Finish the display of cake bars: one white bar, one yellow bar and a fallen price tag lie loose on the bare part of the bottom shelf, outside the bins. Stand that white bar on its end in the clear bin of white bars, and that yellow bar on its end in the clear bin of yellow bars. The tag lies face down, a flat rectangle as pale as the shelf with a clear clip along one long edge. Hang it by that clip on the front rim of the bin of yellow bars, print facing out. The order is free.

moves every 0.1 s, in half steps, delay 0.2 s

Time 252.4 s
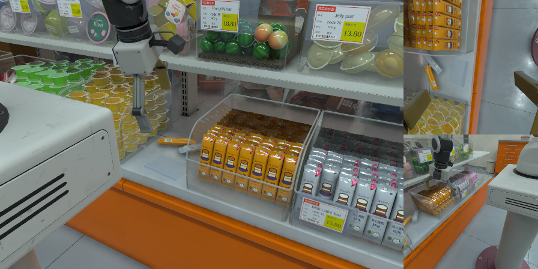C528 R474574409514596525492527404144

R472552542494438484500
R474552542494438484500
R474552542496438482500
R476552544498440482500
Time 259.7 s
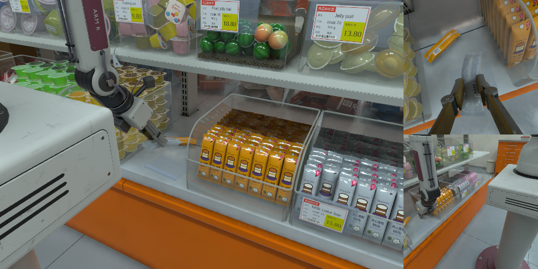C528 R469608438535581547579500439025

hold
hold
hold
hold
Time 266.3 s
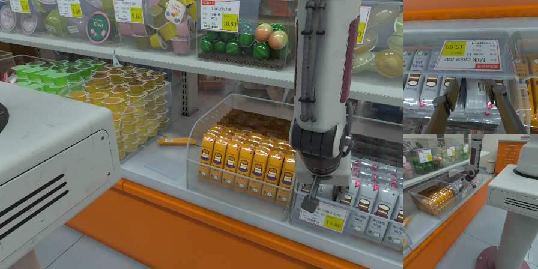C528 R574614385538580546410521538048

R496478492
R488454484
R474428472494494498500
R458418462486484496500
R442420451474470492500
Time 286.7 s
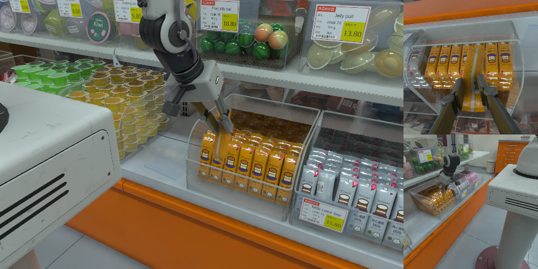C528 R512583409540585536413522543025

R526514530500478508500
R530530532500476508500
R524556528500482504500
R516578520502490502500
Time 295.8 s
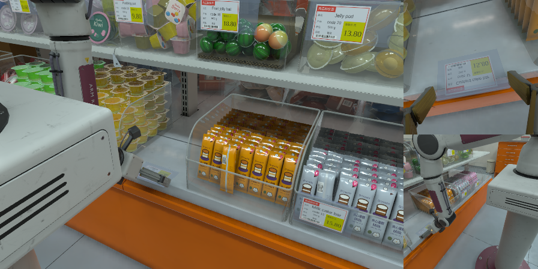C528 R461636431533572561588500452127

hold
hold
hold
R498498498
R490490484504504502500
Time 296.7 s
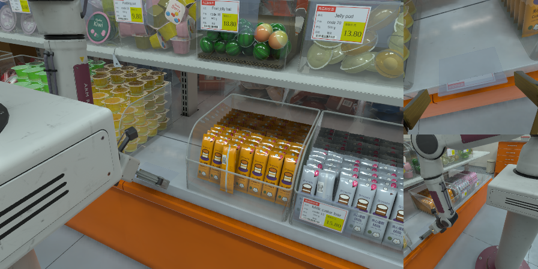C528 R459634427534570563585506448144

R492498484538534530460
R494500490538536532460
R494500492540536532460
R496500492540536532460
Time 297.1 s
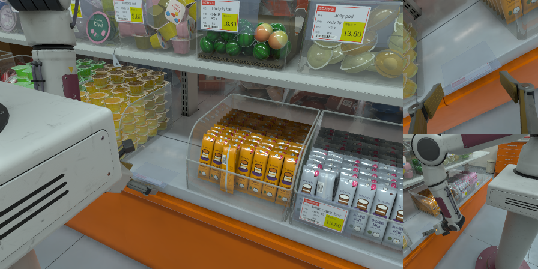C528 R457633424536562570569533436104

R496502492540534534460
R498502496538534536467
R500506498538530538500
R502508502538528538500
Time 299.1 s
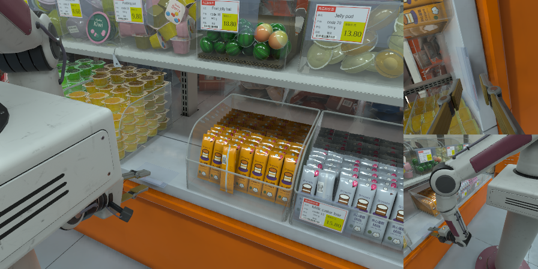C528 R459636427545535582483594470034

R504482508500500500466
R500472500
R498470498
R498476498
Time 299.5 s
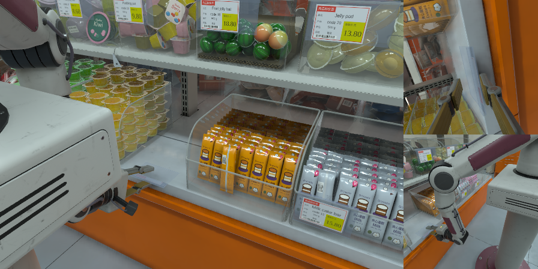C528 R460634429545535582483594469034

hold
hold
hold
hold
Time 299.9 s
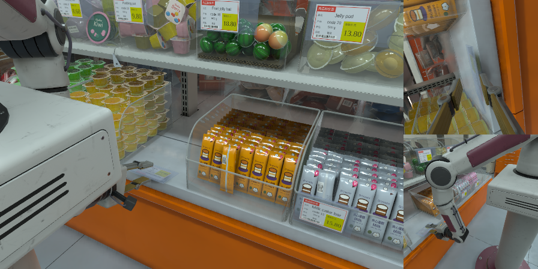C528 R460631429545535583483594470034

hold
hold
hold
R496492492494500504500
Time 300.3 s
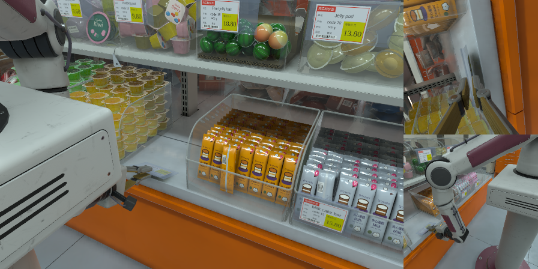C528 R460631429545535583483594470007

R490480482484500508500
R484466472474500514500
R480456464466500518500
R486450458462498520500
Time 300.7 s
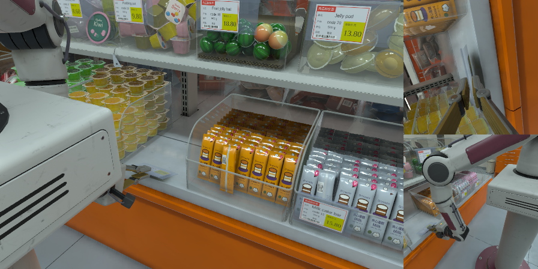C528 R458628426543543580480590463007

R498448454458496522500
R518448456458490520500
R538450458458486520500
R554452459458484520500
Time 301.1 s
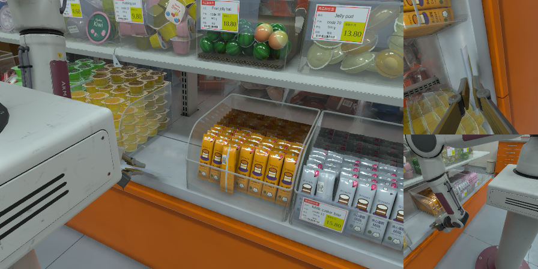C528 R457620419535565568471576442007

R568452459458484520500
R586454457458488520500
R604456457458494520500
R616464459456502520500
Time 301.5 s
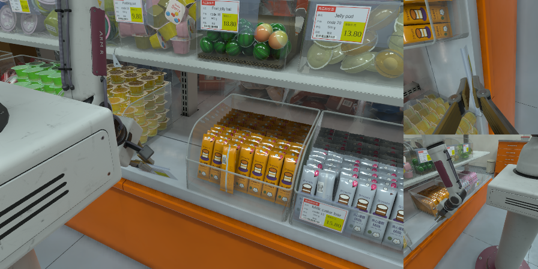C528 R468611412521583552470556423007

R620472463456508518500
R616482471456512518500
R602490479460514518500
R578496493466514516500
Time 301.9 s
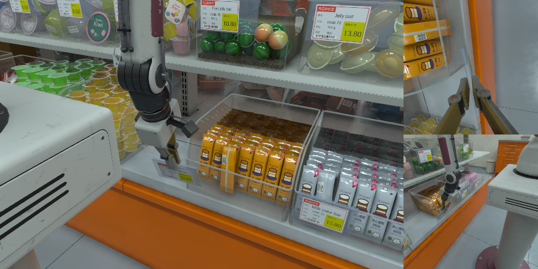C528 R488606405512595529462531413007

R558500501474510510500
R542502508480508508500
R534502510484506508500
R530502518484504510500
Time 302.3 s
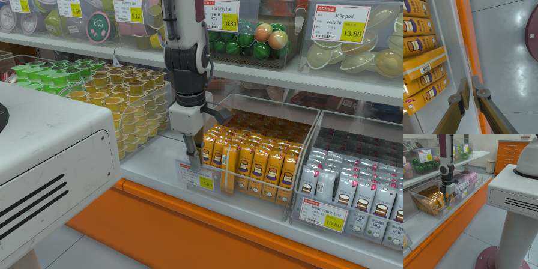C528 R499606404506599511454512412007

R526504526482502510500
R520504528486500506500
hold
R504502508498500500500
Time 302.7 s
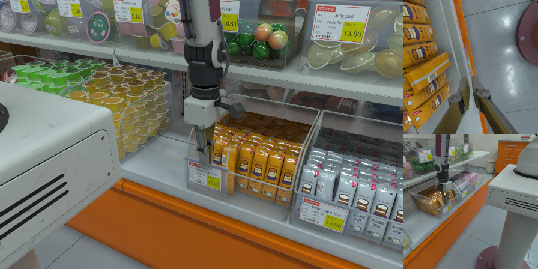C528 R504607408500600500452500412007

hold
R500500500
hold
R504500506
R508502516
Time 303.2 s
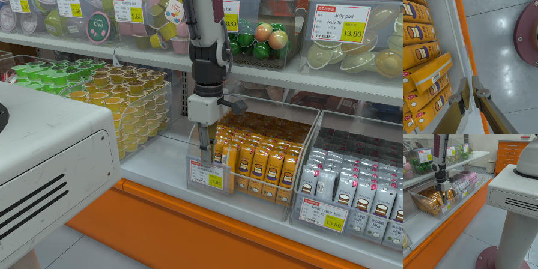C528 R505607409500600499452499412007

R510508518
R506516512
R502520504
R500522500
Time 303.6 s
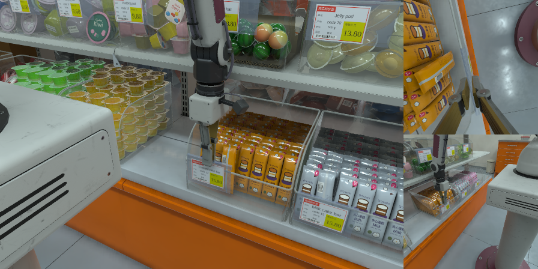C528 R506608411500600499452499412007

R500522500
R500524500
R500518500
hold
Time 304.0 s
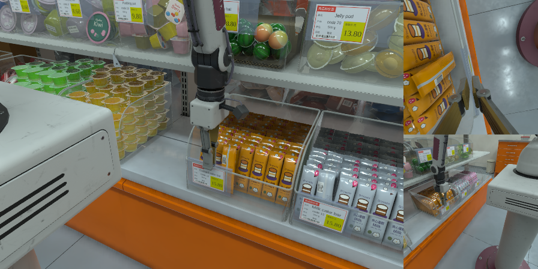C528 R506612412500600499452499412007

hold
R500514500500500500523
hold
hold
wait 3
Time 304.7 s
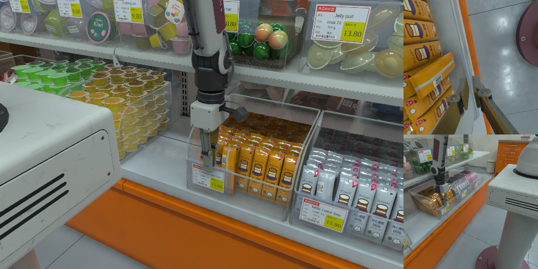C528 R506613412499600499452499412029

hold
R500486500502500500500
R500468498504500498529
R498444494506500496500
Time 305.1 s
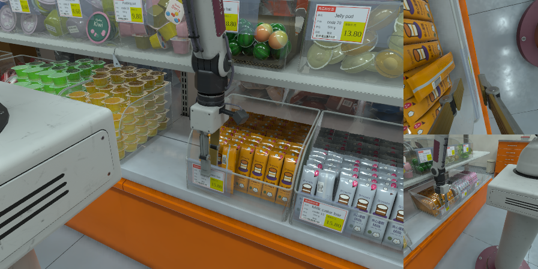C528 R506613412500600499452499412030

R492426486510500494500
R484424472516500492500
R476432456524500488500
R471442444528500484500
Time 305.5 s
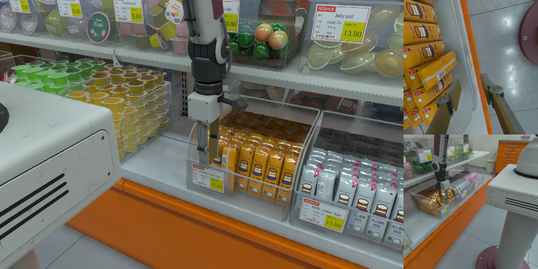C528 R505602410503600506453506412059

R469448438530500484500
R469452442528500484500
R472460452522500488500
R480472468516500490500
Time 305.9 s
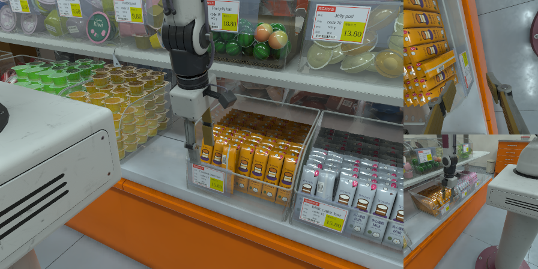C528 R500592399512596523454526415059

R490486484
R496494494
hold
hold
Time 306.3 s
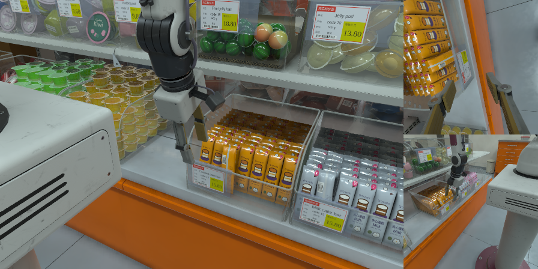C528 R497589395517594530455534417059

hold
hold
hold
hold
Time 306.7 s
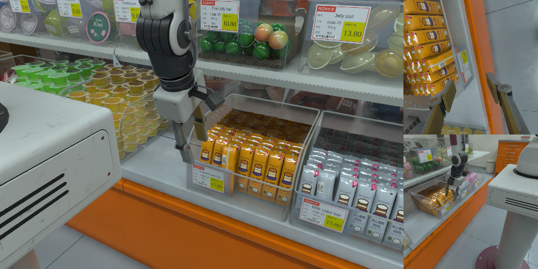C528 R497588395517594530455534417059

hold
hold
hold
hold
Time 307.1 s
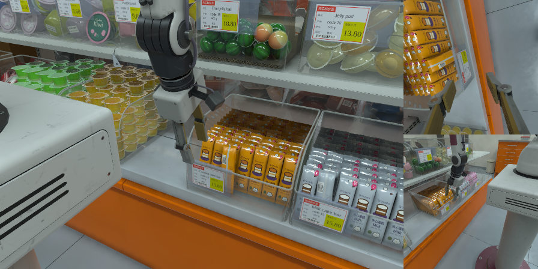C528 R497588395516594530455534417059

done
